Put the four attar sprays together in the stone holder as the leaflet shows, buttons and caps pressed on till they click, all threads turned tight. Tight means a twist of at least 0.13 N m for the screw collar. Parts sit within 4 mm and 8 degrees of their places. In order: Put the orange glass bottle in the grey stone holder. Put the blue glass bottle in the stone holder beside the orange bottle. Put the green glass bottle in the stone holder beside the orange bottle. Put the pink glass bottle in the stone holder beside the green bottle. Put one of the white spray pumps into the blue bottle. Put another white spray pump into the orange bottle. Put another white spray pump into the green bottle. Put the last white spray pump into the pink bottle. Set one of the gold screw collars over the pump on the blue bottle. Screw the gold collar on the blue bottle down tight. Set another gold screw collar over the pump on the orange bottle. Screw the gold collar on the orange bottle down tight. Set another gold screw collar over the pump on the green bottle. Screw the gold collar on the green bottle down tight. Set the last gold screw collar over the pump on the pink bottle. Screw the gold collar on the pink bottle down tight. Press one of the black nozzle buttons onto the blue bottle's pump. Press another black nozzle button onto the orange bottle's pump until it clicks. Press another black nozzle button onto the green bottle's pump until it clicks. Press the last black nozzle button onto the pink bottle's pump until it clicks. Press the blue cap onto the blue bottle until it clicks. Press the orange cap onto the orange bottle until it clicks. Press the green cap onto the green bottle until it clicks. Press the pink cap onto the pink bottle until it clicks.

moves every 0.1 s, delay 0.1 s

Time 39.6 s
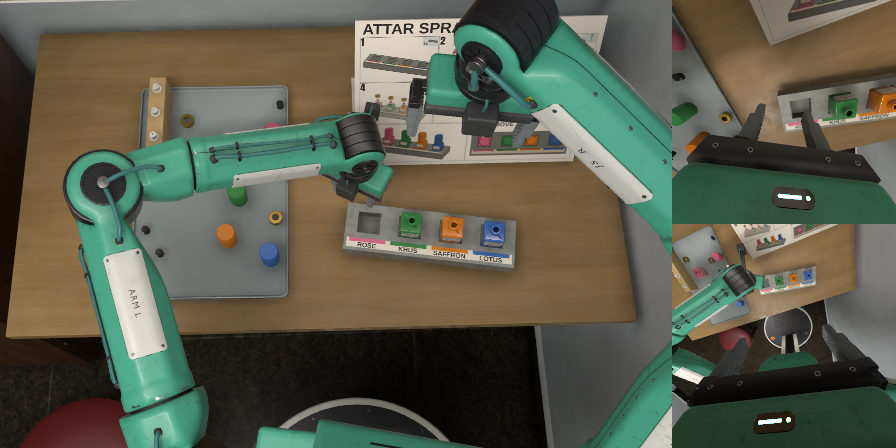C572 R535701343500600500600500491110e604684291 L505815370500600501588500452054e421741340

L438499523500525500500e458507482
L439499523500524501500
L439499523500524501500
L439499523500525500500e469509482
L439499523500525500500e473506482
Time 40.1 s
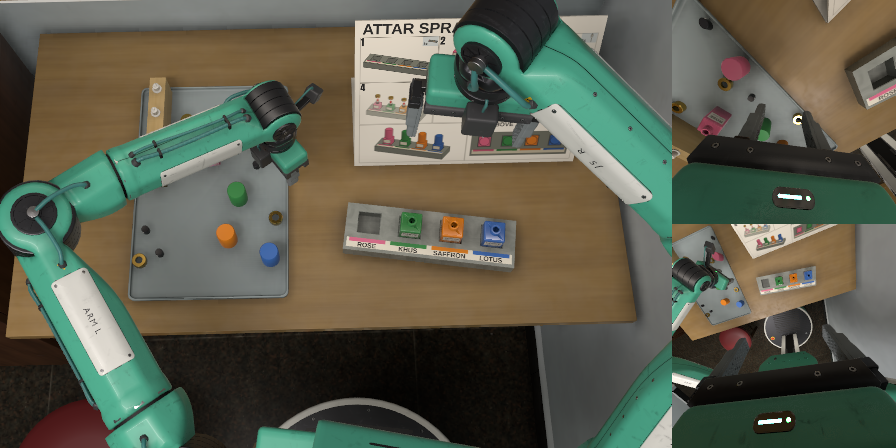C572 R535701343500600500600500491110e604684291 L472815383501600500558499418054e399745330

L441499522500524501500e478505484
L445499521501522501500e482507487
L454499517501518501500e487505490
L465500512500514500500
L479502507500509500500
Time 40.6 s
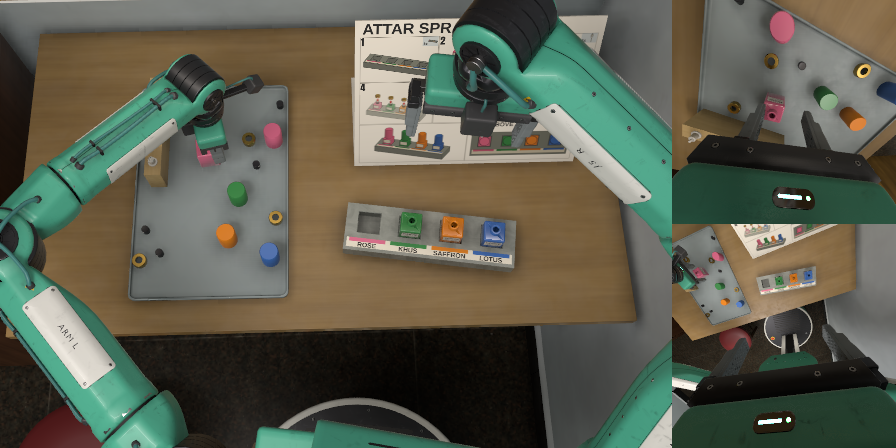C572 R535701343500600500600500491110e604684291 L444815394500600500523500403054e387748321

L489503504501505501500
L496505501
L499504500
L501501499500500500500
L501499499
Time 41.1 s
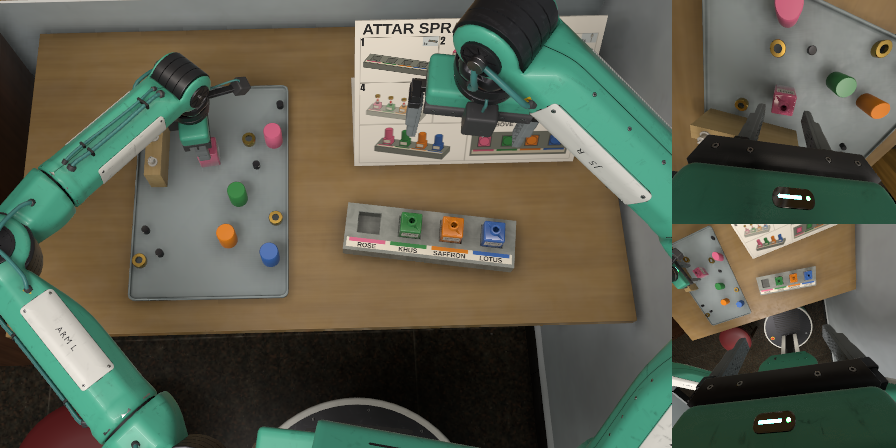C572 R535701344500600500600500491110e603684291 L439818395500600500516500401054e385750320

hold
hold
hold
hold
L502498499
hold
hold
L501499499
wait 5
L501505499500501500500
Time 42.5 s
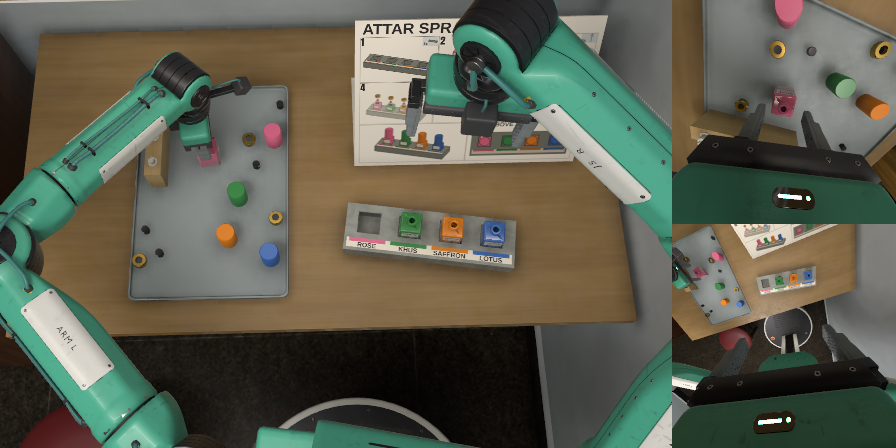C572 R535701343500600500600500491110e603684291 L439817396500600500516500401054e385750320

L501513499
L501520500500501500500
L501522500
L501519499
L500514498
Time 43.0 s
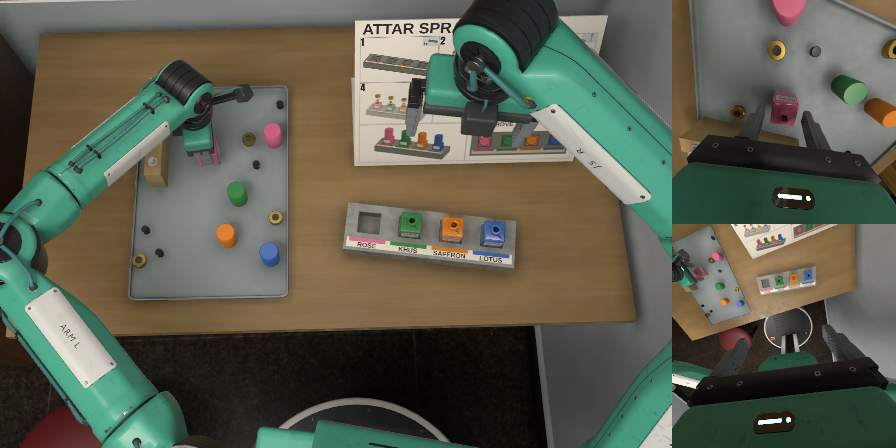C572 R535701344500600500600500491110e603684291 L440825396500600500515500401054e386753321

L500507499e503501503
hold
hold
hold
L501499499500500500472
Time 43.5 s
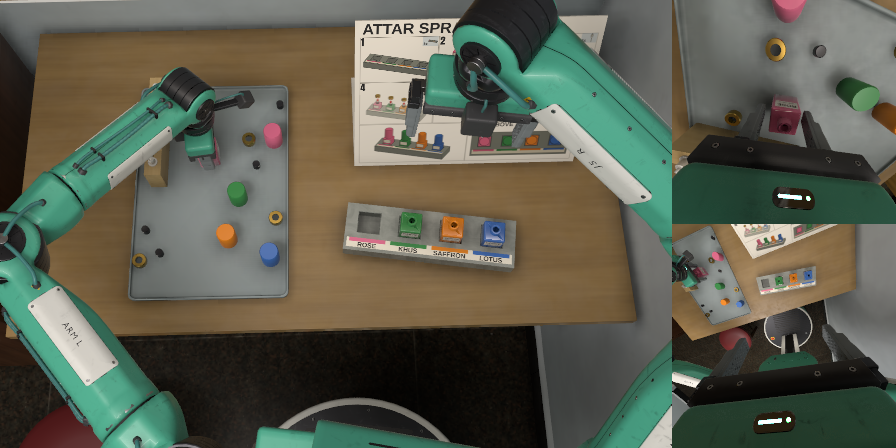C572 R535701343500600500600500491110e604684291 L439829396500600500515500401054e386754322

hold
hold
hold
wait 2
L501495498
L503491497500499500500
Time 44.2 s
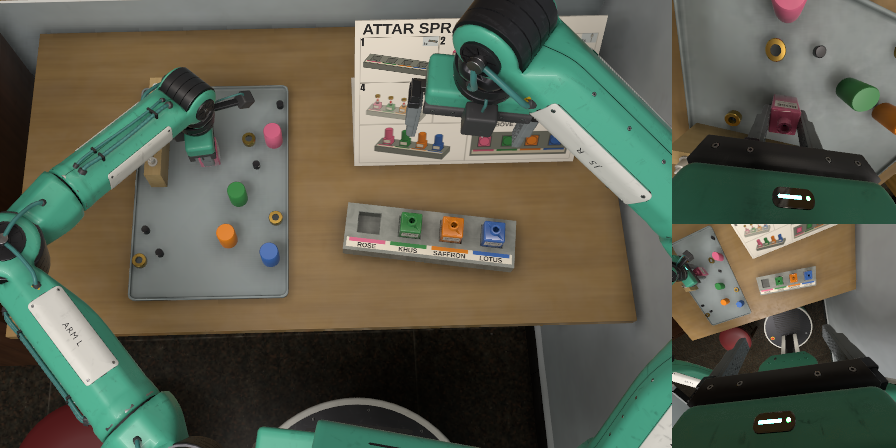C572 R535701343500600500600500491110e604684291 L439829396500600500515500401038e386754322

L509480495500496500500
L517469492500492500500
L530463486500486501500
L541466481500480501500e512481507
L551476477500475500500e517483511
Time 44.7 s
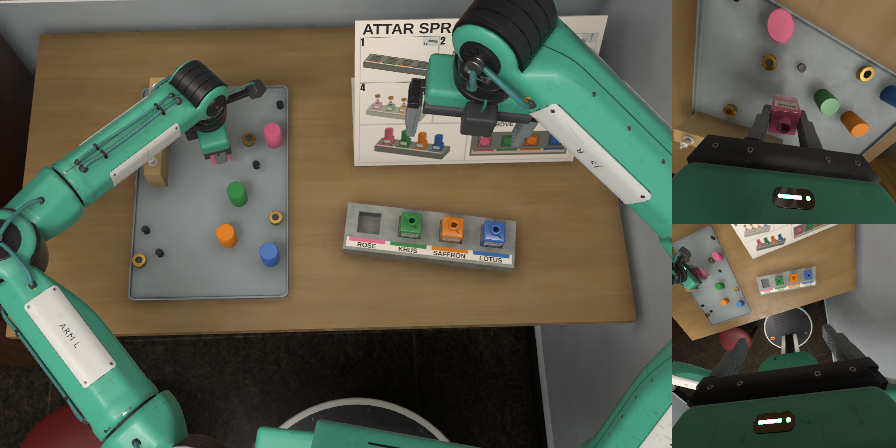C572 R535701343500600500600500491110e604684291 L449817391500600500530500405038e387750322

L557486474500472500500e522488515
L560494471500471500500e527490518
L560497471500471500500
L560498471500470500500
L561499472500470499500e537493520
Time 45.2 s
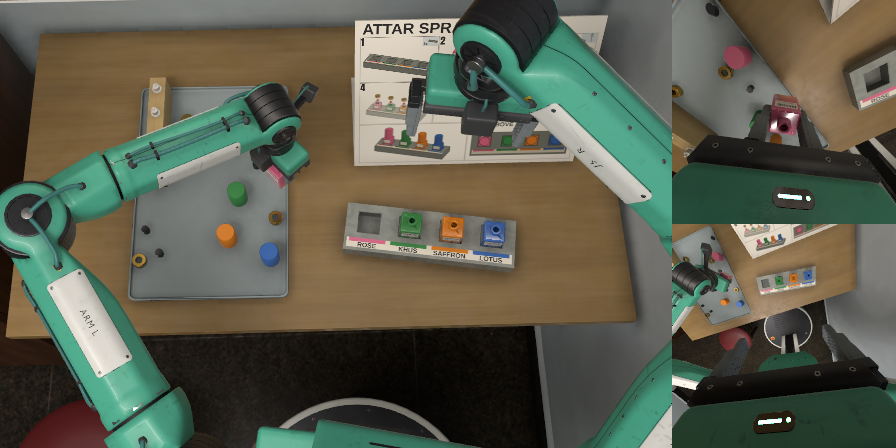C572 R535701344500600500600500491110e603684291 L482812376499600500577501436038e402742331

L561499472500470499500e540491519
L558498473500471500500e543491518
L552498475500474500500e541493515
L544500479500478500500e536496512
L531505485500484499500e527500509
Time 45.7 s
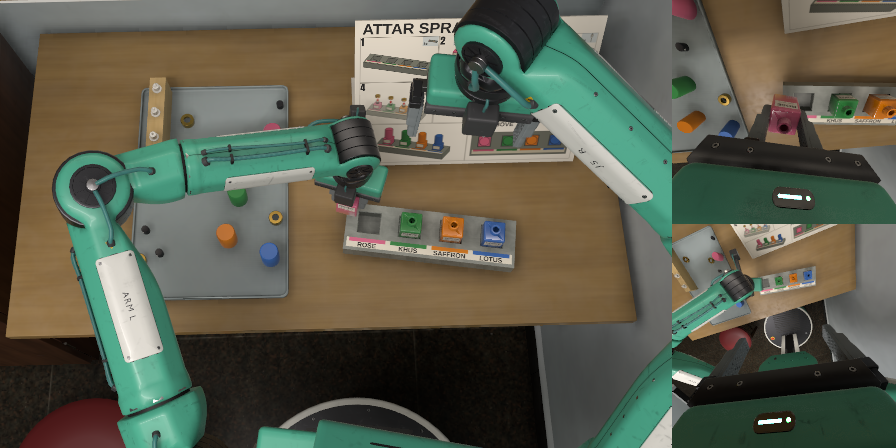C572 R535701343500600500600500491110e603684291 L508812364499600500597500476038e419738338

L520510490500490499500e519505507
L509515495500495500500e510509505
L503518498e506511504
L500514499e503509503
L500508499e502506502
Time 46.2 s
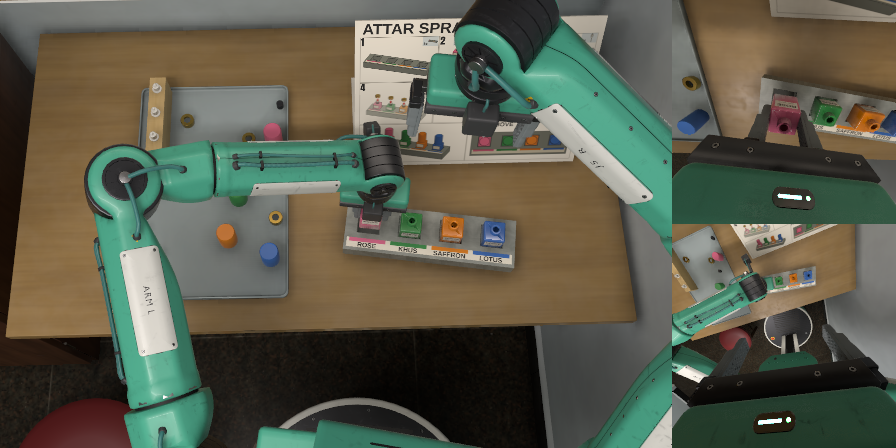C572 R535701344500600500600500491110e603684291 L516819361500600500599500489038e428740342

hold
hold
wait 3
L499499499
hold
L499499499
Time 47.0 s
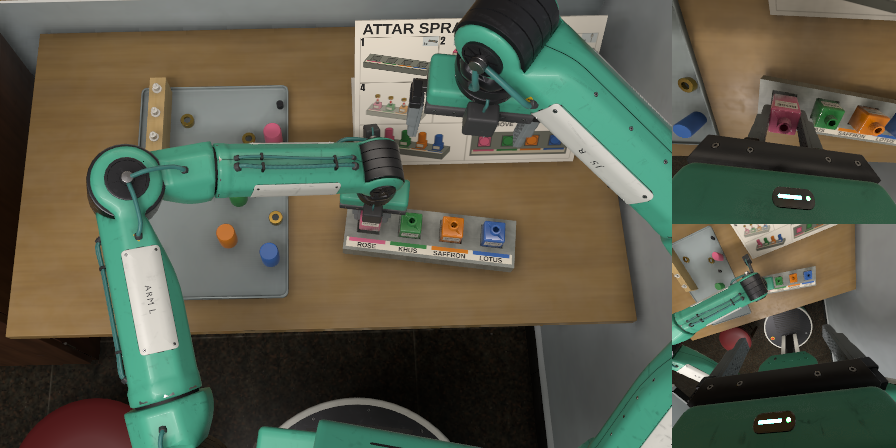C572 R535701343499600500600501491110e604684291 L516821361500600500599500488038e428741342

hold
hold
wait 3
L500503499501500499500
L500508499
L499512499500500499500
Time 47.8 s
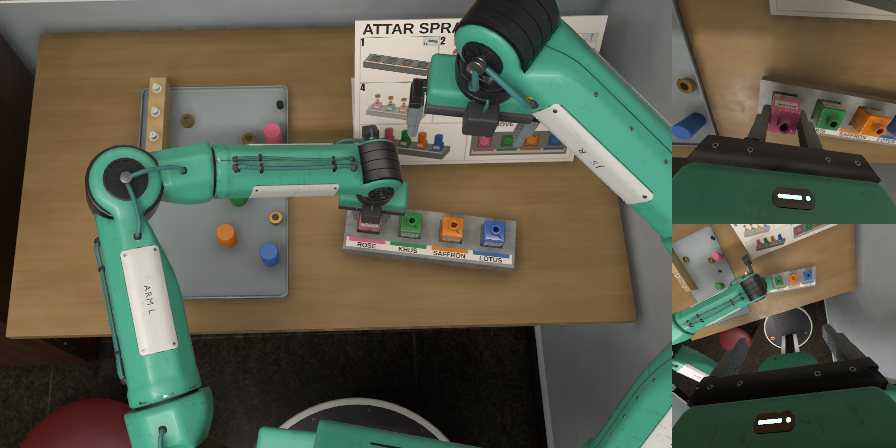C572 R535701343499600500600501491110e604684291 L515822361500600500599500488038e428742342

L500513499
L500512499
L500509499
L500504499
hold
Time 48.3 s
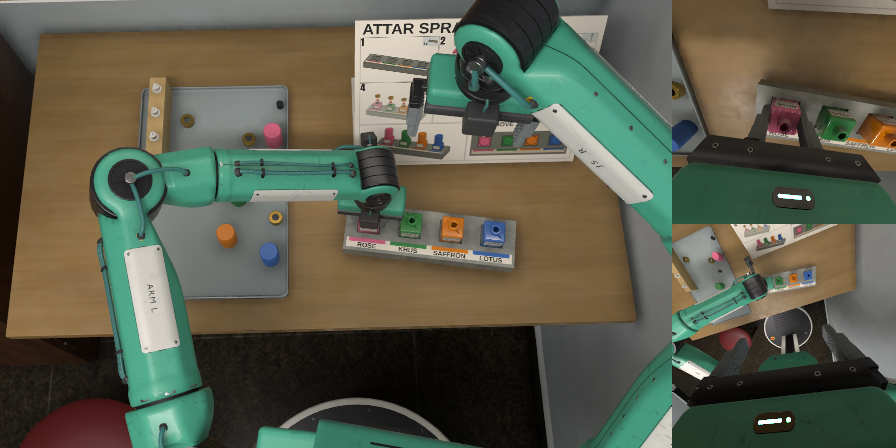C572 R535701344500600500600500491110e604684291 L515828361501600500599499488038e428746343

hold
L500500499500500500510
hold
hold
L500499499
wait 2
L500496499
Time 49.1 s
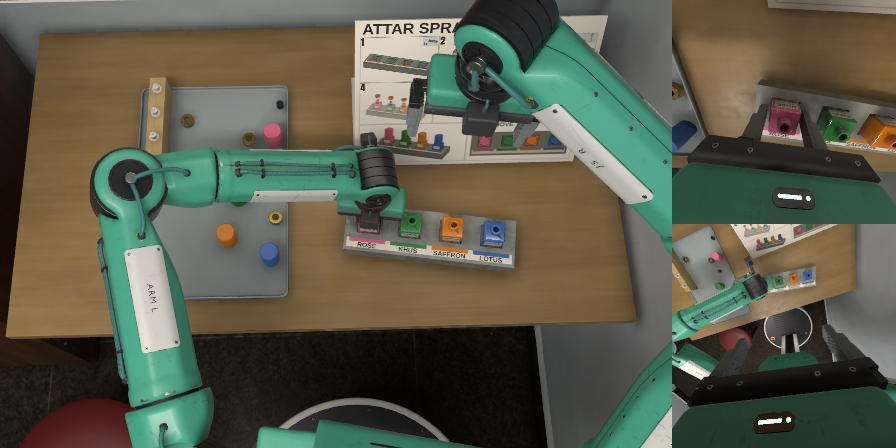C572 R535701343500600500600500491110e604684291 L515828361501600500599499488048e428746343

L500491499
L500481499e500489498
L499471499
L496465500
L491466501500500500480
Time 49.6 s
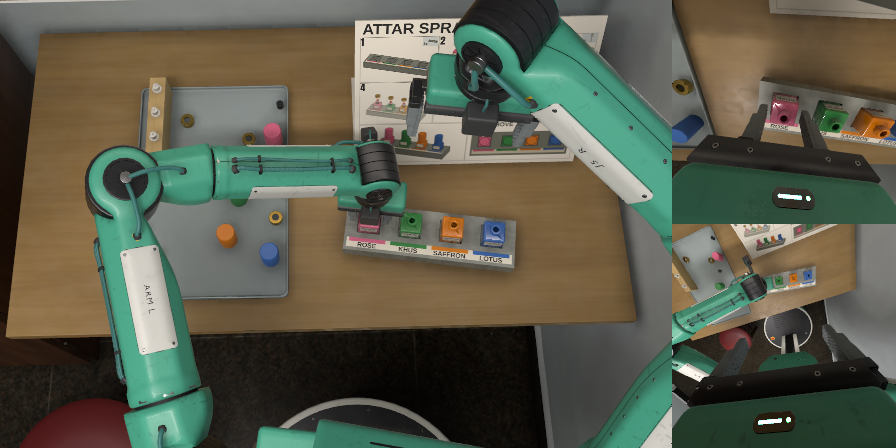C572 R535701344500600500600500491110e604684291 L515821361501600500599499488048e427741342

L480474505
L467485508e473494489
L454493511e463499485
L445497513e458503482
L439499515e454508479
